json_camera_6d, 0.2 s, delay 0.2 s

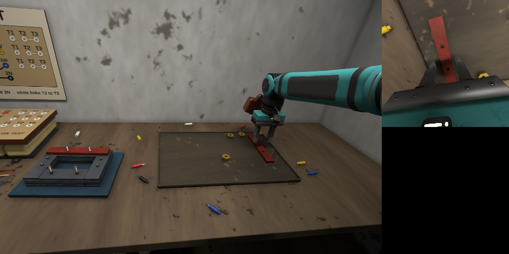R 288 50 803, -6 87 49, -99 1 -14, 46. Camera 465, 7 -87 -48
{"arm": {"position": [0.288, 0.050, 0.803], "rotation": [0.131, 0.494, -0.860, -0.989, 0.010, -0.145], "gripper": 0.046}}

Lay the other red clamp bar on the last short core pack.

{"arm": {"position": [0.287, 0.069, 0.814], "rotation": [0.131, 0.493, -0.860, -0.989, 0.010, -0.145], "gripper": 0.046}}
